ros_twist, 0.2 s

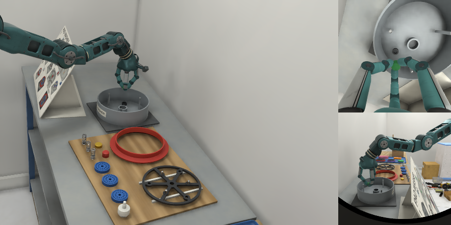R 657 281 111, 2 5 -100, -99 -12 -3, 14, tips 0 -12 150, 14 8 151, -15 9 151. Base. Camera 75 -1301 945, 40 78 -49, 91 -39 13

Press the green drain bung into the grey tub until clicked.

twist: {linear: {x: 0.001, y: 0.000, z: 0.005}, angular: {x: 0.00, y: 0.00, z: 0.00}}
gripper: {position: 0.031}
thumb: {thumb_x: 0.000, thumb_y: 0.000, thumb_z: 0.000}
index: {index_x: 0.000, index_y: 0.000, index_z: 0.000}
middle: {middle_x: 0.000, middle_y: 0.000, middle_z: 0.000}
cmd_vel: {linear: {x: 0.000, y: 0.000}, angular: {z: 0.00}}
